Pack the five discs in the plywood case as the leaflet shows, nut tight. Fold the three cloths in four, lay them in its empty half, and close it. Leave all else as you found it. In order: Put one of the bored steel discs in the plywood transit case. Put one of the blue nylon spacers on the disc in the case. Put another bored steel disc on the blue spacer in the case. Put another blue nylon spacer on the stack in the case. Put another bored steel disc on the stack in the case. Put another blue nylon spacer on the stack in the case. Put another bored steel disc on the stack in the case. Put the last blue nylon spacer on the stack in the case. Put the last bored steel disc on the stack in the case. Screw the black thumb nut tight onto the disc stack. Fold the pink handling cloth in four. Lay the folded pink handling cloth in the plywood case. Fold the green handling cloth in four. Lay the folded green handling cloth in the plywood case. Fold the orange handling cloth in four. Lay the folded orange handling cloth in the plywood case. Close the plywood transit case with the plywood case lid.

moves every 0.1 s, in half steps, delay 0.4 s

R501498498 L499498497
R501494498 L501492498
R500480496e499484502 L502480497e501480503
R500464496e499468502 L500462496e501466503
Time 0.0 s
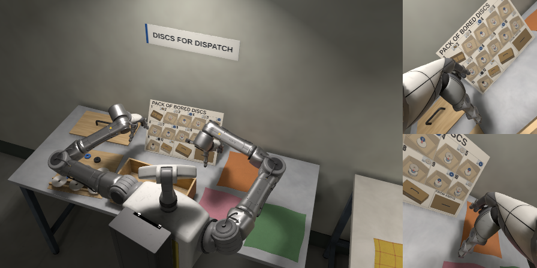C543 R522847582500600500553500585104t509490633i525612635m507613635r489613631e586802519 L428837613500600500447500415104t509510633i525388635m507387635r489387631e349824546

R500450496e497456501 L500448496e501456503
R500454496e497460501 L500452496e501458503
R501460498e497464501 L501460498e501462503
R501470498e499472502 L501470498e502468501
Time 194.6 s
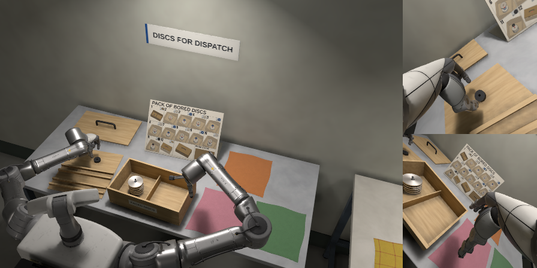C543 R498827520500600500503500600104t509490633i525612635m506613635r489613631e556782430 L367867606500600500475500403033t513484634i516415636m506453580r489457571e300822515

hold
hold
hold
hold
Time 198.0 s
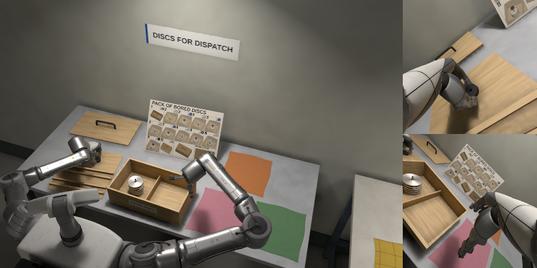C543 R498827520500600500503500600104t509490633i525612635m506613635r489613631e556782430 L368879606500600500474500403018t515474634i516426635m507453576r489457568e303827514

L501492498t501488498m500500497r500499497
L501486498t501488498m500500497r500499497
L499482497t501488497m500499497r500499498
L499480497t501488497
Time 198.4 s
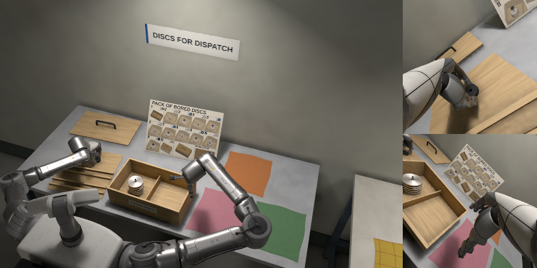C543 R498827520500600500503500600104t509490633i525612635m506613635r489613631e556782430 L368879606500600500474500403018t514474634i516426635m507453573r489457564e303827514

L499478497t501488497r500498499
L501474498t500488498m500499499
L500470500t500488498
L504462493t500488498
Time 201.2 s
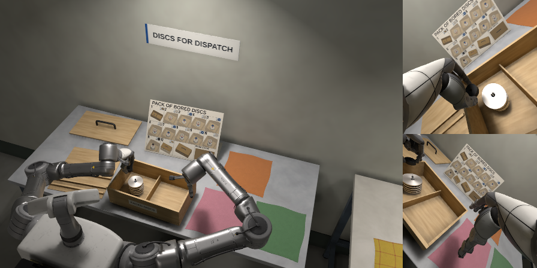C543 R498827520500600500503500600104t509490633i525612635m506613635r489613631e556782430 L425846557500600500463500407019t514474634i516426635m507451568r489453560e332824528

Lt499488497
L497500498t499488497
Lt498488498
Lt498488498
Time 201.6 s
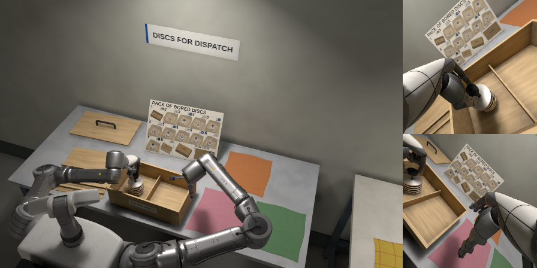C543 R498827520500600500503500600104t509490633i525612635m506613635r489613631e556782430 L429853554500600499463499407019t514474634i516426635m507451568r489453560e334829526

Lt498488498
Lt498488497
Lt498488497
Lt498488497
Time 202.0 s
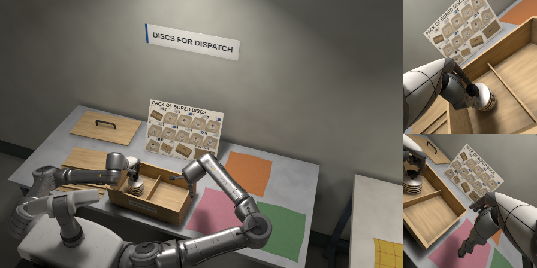C543 R498827520500600500503500600104t509490633i525612635m506613635r489613631e556782430 L429854554500600499463500407019t514474634i516426635m507451568r489453560e334829526

L497498498t498488497
Lt498488497
Lt498488497
Lt498488497
Lt498488498
Lt498488498
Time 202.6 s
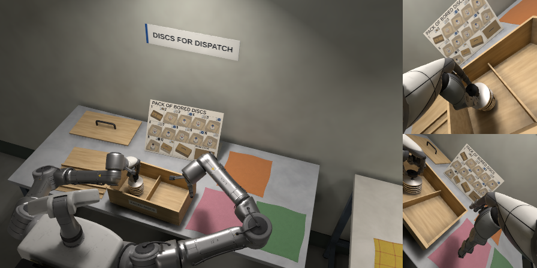C543 R498827520500600500503500600104t509490633i525612635m506613635r489613631e556782430 L429854554500600499463500407019t514474634i516426635m507451568r489453560e334829526

L498498499502500501500t498488498
Lt498488497
L498500499t498488497
Lt498488497
Lt497488497
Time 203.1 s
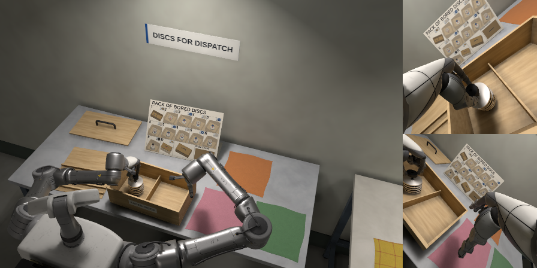C543 R498827520500600500503500600104t509490633i525612635m506613635r489613631e556782430 L429854554500600500463500407019t514474634i516426635m507451568r489453560e334829526

L498498499502500501500t497488497
Lt497488497
L498500499t497488497
Lt497488497
L498500499t497488497
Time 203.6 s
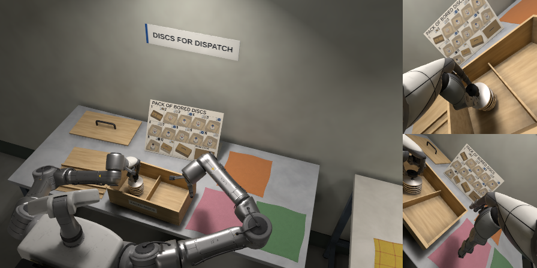C543 R498827520500600500503500600104t509490633i525612635m506613635r489613631e556782430 L429854554500600500463500407019t514474634i516426635m507451568r489453560e334829526

L498500499t497488497
L499502497t497488497
L499502497t497488498
L498502499t497488498
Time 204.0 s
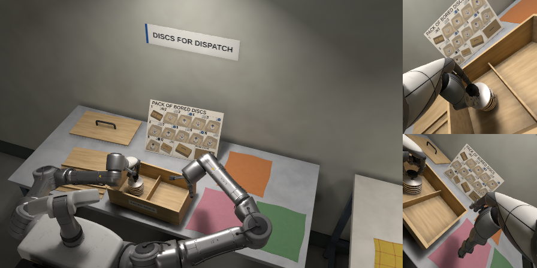C543 R498827520500600500503500600104t509490633i525612635m506613635r489613631e556782430 L429854554499600501463500407019t514474634i516426635m507451568r489453560e334829526

Lt497488497
L498502499t497488497i502511498
Lt497488497
Lt497488497
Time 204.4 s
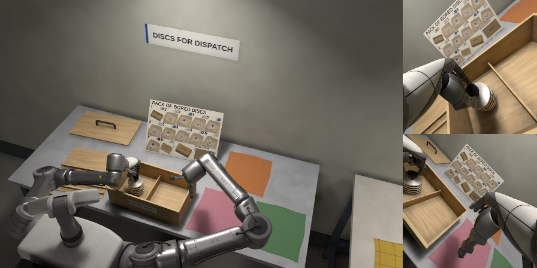C543 R498827520500600500503500600104t509490633i525612635m506613635r489613631e556782430 L429855554499600501463500407019t514474634i516427635m507451568r489453560e334830526

Lt497488497i502512497
Lt497489497
Lt497489497
Lt497488498
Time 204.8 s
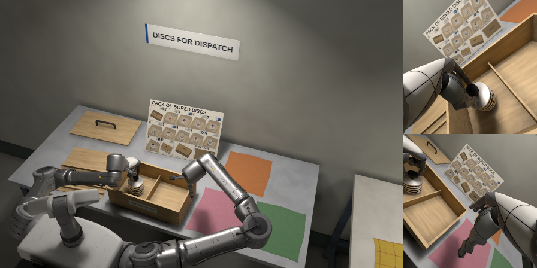C543 R498827520500600500503500600104t509490633i525612635m506613635r489613631e556782430 L429855554499600501463501407019t515474634i517426636m507451568r489453560e334830526

Lt497488498
Lt497488498
Lt497488497
Lt497488497
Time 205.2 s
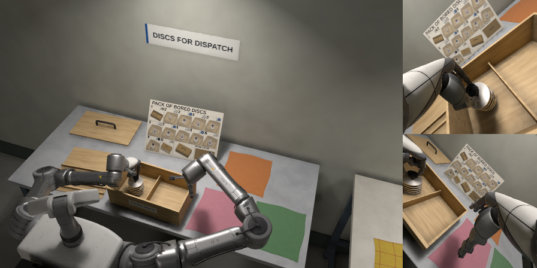C543 R498827520500600500503500600104t509490633i525612635m506613635r489613631e556782430 L429855554499600501463500407019t515474634i517427635m507451568r489453560e334830526

Lt497488497
L498502496t497488498
Lt497488498
L498502496t497488497
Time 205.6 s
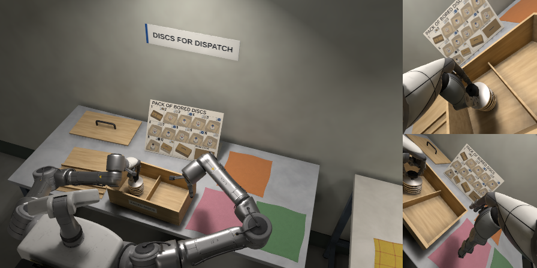C543 R498827520500600500503500600104t509490633i525612635m506613635r489613631e556782430 L429855554499600501463500407019t514474634i517427635m507451568r489453560e334830526

Lt497488497
L498500499t497488497
L498502499t497488497
L498504499t498488497
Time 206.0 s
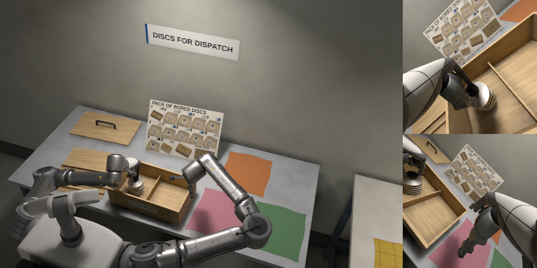C543 R498827520500600500503500600104t509490633i525612635m506613635r489613631e556782430 L429856554499600501463500407020t514475634i517427635m507451568r489453560e334830526

L498504499t498488497
L497502498t498488497
L497502498t498488498i501511498
L498502499t498488498
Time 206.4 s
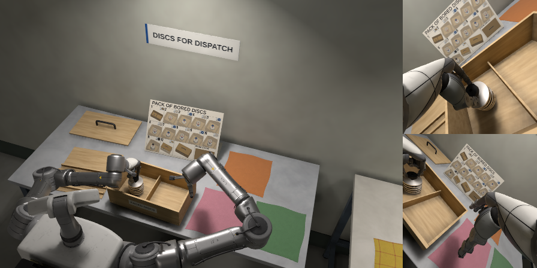C543 R498827520500600500503500600104t509490633i525612635m506613635r489613631e556782430 L429857554499600501463500407019t514475634i517427635m507451568r489453560e334831526

L498502499t498488497
Lt498488497i501511497
Lt498488497
Lt498488498
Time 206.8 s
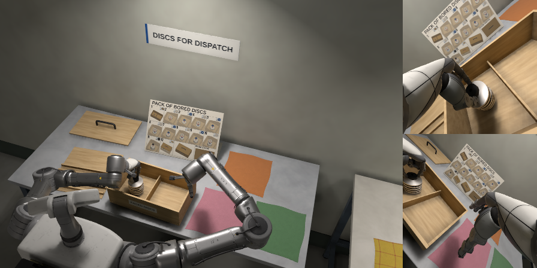C543 R498827520500600500503500600104t509490633i525612635m506613635r489613631e556782430 L429857554499600501463500407019t514474634i517426636m507451568r489453560e333831525

Lt498488497
Lt498488497
L498500499t498488497
L498502499t498488497
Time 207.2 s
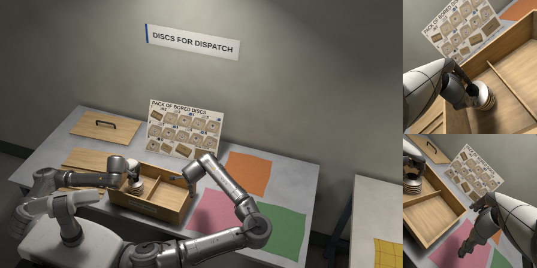C543 R498827520500600500503500600104t509490633i525612635m506613635r489613631e556782430 L429858554499600501463500407019t515474634i517426636m507451568r489453560e333831525

L497504498t498488497
L497502498t498489498
L497504498t498488498
L498504499499500502500t498488498
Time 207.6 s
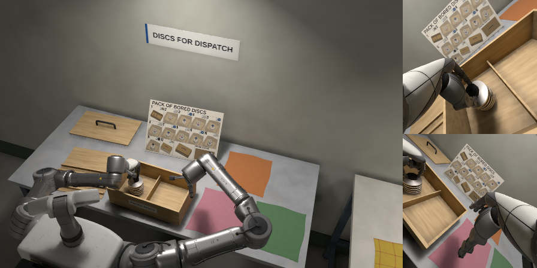C543 R498827520500600500503500600104t509490633i525612635m506613635r489613631e556782430 L429858554499600501463500407019t514474634i517427635m507451568r489453560e333831525

Lt498488498
L497502498t498489498
Lt498489497
Lt498488497
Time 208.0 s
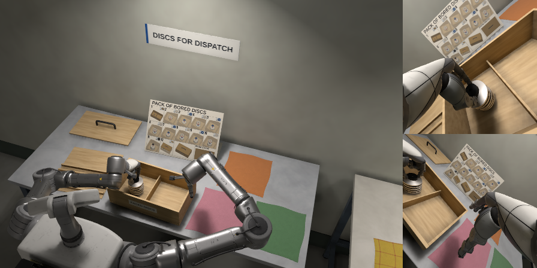C543 R498827520500600500503500600104t509490633i525612635m506613635r489613631e556782430 L429858554499600501463500407019t514474634i517427635m507451568r489453560e334831525

Lt498488497
Lt498488498
Lt501489498
Lt501490498
Lt501490498i501510498
Lt501491498
Lt500491498
Lt500491499i500509498
Lt500491499
Lt501491499
Lt501491498
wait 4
L496502500500506500500
L496502500500520500500
L496502500500528500500
L496502500500532500500
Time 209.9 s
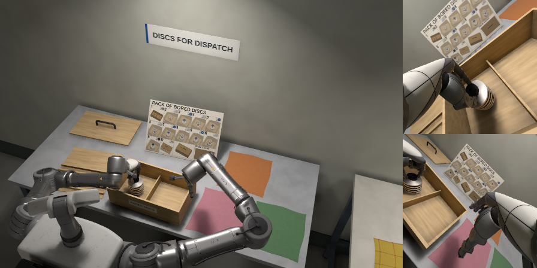C543 R498827520500600500503500600104t509490633i525612635m506613635r489613631e556782430 L429858554499600501463500407019t515474634i516426635m507451568r489453560e334831525

L496502500500532500500
L496502500498532499500
L496502500498532499500t500492498
L496502500498532499500t500492498
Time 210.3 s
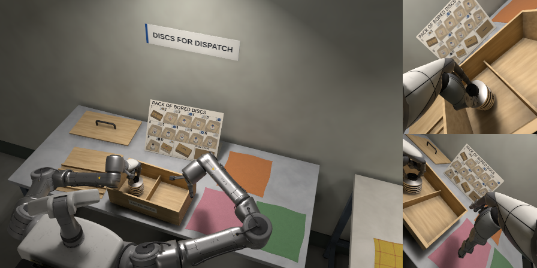C543 R498827520500600500503500600104t509490633i525612635m506613635r489613631e556782430 L429858554498600501452500412019t515474634i516426635m507451568r489453560e331830525

L497502498500532500500t500492498
L496502500500532500500t500491499
L496502500498532499500
L497502498498532499500
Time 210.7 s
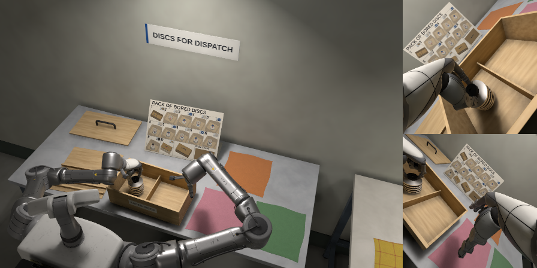C543 R498827520500600500503500600104t509490633i525612635m506613635r489613631e556782430 L429858554498600501431500428019t515474634i516426635m507451568r489453560e325826525

L496502500499532502500
L496502500499532502500t500492498
L497502498498532499500t500492498
L496502500498532499500t500492498
